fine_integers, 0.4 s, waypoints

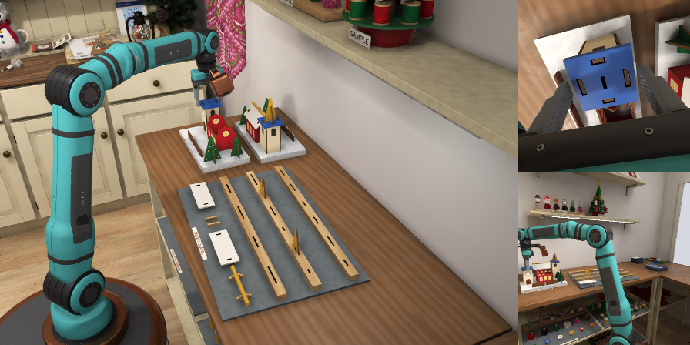R 735 234 146, 1 0 -100, 96 -27 1, 78. Base. Camera -140 -1181 893, 51 66 -54, 78 -62 -2
73506,23372,14647,25048,18909,71,7829,0,0,0

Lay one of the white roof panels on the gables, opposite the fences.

70917,20290,19445,22141,22429,-38,7530,-17,-15,0
